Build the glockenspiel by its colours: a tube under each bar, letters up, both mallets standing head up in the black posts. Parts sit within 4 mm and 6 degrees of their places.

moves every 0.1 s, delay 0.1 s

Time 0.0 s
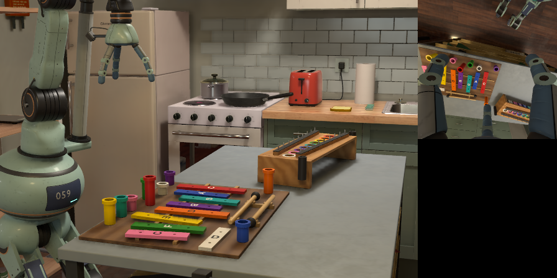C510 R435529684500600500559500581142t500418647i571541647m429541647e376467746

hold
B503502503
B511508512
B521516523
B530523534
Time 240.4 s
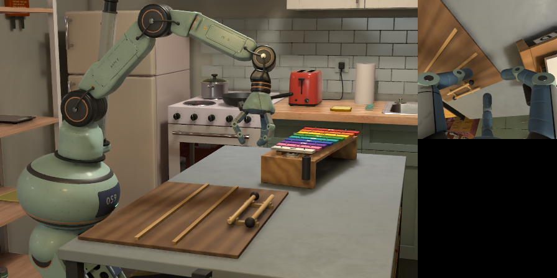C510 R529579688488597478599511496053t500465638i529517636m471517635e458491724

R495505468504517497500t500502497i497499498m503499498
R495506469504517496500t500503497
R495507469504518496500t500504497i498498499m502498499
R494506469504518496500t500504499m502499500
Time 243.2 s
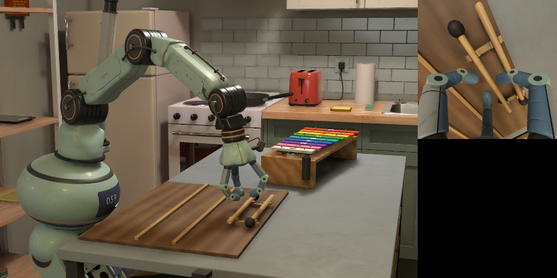C510 R518603627517598495519492402033t500475632i521512632m479513632e453508689

R502513502500501500500
R502513500
R501511499
R501507500
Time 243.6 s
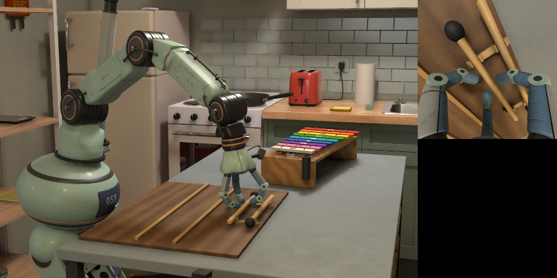C510 R519607628516598495518492402033t500475632i521512632m479513632e455510688

hold
hold
Rt500506500i496497500m505497500
Rt500512500i490494500m510494500
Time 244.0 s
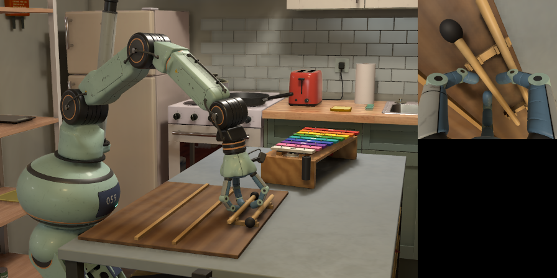C510 R519608628517598495518492402032t500476632i521512632m479512632e455511688

Rt500503500i497498500m503498500
Rt500501499i497498498m503498498
Rt500500499i498499498m502499498
hold
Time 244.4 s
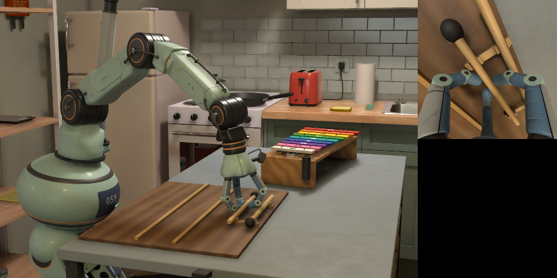C510 R519608628517598495518492402020t500481632i516509631m485509631e455511688

hold
Rt500502499i498499499
Ri497499499
hold
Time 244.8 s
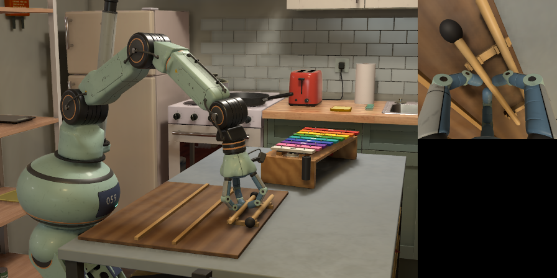C510 R519608628517598495518492402017t500483631i515509631m486508631e455511688

Rm502499499
hold
Rm502499500
R500499500t500502500
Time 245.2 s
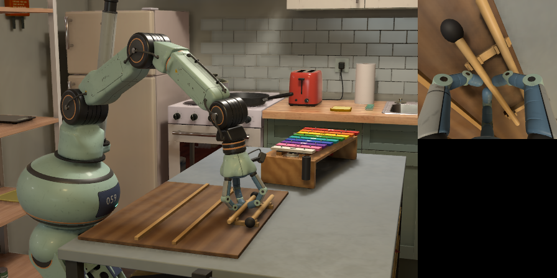C510 R519608628517598495518492402017t500484631i515509631m487507631e455511688

R500494500i497498499
R500490500
R500489500500497500500m502499499
R500491501500493501500t500502499
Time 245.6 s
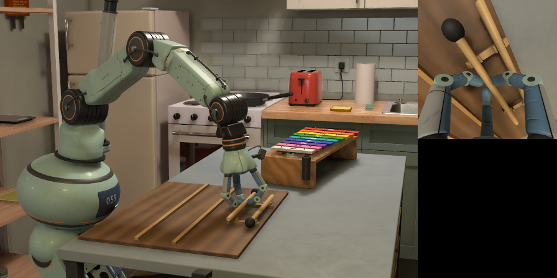C510 R519605628517598495520491402015t500485632i514509632m487507631e454509689

R500492503500488500500i496497498m503500499
R501492505500484500500
R501491506500482500500
R501492507501482500500
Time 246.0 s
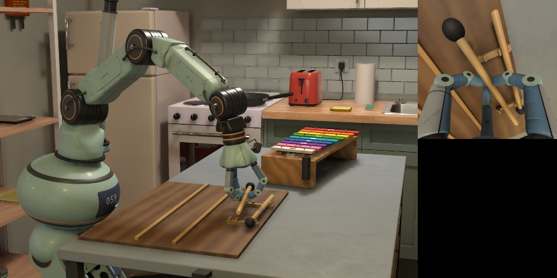C510 R519601630517599498541491409014t500485631i514508632m487506631e453508689

R501493508501481500500
R501494509500481500500
R501494509500481500500
R501494509501481500500
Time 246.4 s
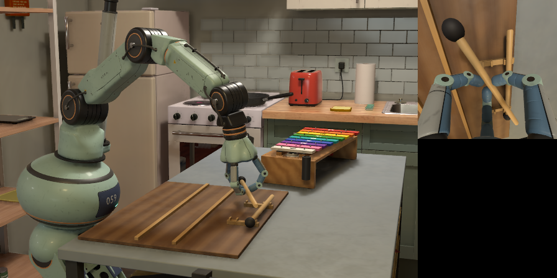C510 R520598634517599504565492424014t500485631i514508632m487506631e453507690

R502494509501481500500
R502494510501481500500
R502494510501481500500
R502494509500482500500
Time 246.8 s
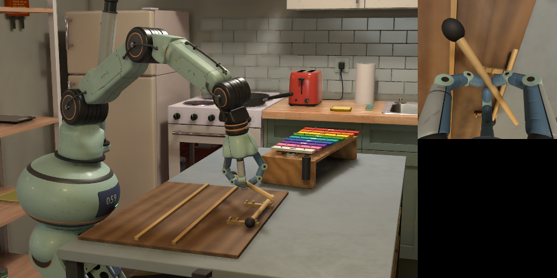C510 R521596638515598510584492446014t500485631i514508632m487506631e454507690

R502495509500482500500
R502494510501481500500
R502495510501481500500
R503495511501481500500
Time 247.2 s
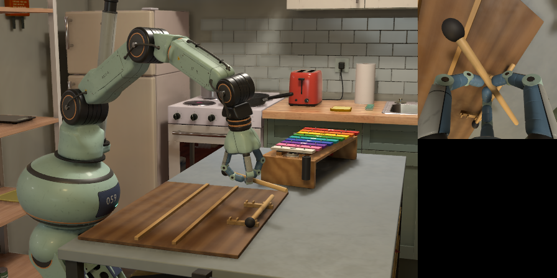C510 R522593642512598514596492471014t500485631i514508632m487506631e455507691

R503495511501482501500
R503494511501481501500
R503495511501481500500
R503495511501481500500
